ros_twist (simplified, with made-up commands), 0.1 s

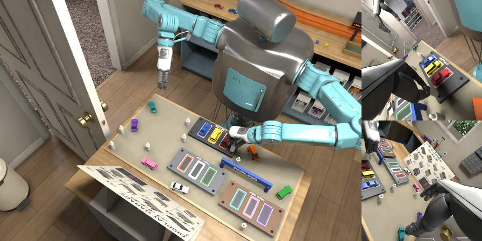R 403 -250 1110, 0 0 -100, 90 44 0, 80, tips 15 0 124, 21 94 125, 4 94 125. L 405 117 966, 0 -3 -100, -10 99 -3, 0, tips 15 -35 124, 16 -56 125, 7 -44 67. Base. Camera 1009 279 1910, -48 -35 -81, -62 79 2

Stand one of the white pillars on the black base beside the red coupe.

right_twist: {linear: {x: 0.000, y: 0.000, z: 0.000}, angular: {x: 0.00, y: 0.00, z: 0.00}}
right_gripper: {position: 0.080}
right_thumb: {thumb_x: 0.000, thumb_y: 0.000, thumb_z: 0.000}
right_index: {index_x: 0.000, index_y: 0.000, index_z: 0.000}
right_middle: {middle_x: 0.000, middle_y: 0.000, middle_z: 0.000}
left_twist: {linear: {x: 0.004, y: -0.004, z: -0.021}, angular: {x: 0.00, y: 0.00, z: -0.05}}
left_gripper: {position: 0.000}
left_thumb: {thumb_x: 0.000, thumb_y: 0.000, thumb_z: 0.000}
left_index: {index_x: 0.000, index_y: 0.000, index_z: 0.000}
left_middle: {middle_x: 0.000, middle_y: 0.000, middle_z: 0.000}
cmd_vel: {linear: {x: 0.000, y: 0.000}, angular: {z: 0.00}}
